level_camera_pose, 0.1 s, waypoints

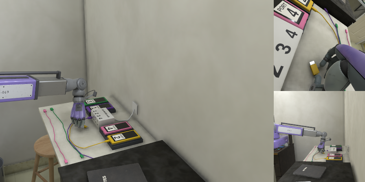R -269 776 1296, -1 99 14, 13 14 -98, 8, tips 17 28 104, 18 67 106, 7 36 86, -9 32 79, -18 32 70. Base. Camera 781, 1 39 92, 100 -3 0
R433694574499599514513514402008t500500500i500500500m500500500r500500500l500500500 B500500500

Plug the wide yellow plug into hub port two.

R432693575502599512487512402008t500499500r500499499
